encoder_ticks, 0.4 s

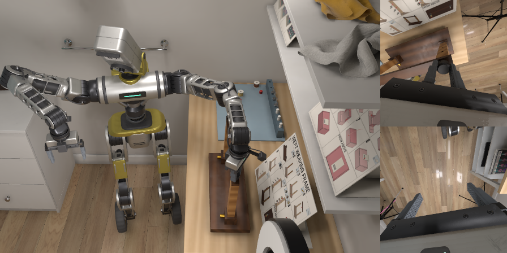R joints -24 129 35 113 -55 81 -140, 376 -275 330, 0 0 -100, 0 100 0, 110. L joints 113 34 -112 45 -71 97 57, 573 353 328, 0 1 -100, 75 -66 0, 29. Torso joints 446. Base. Camera 1449 25 1437, -72 13 -68, 17 99 0
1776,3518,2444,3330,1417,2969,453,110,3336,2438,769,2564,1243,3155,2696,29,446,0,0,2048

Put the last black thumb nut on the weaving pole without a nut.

1775,3519,2444,3329,1417,2969,453,110,3327,2441,784,2565,1232,3157,2519,19,446,0,0,2048
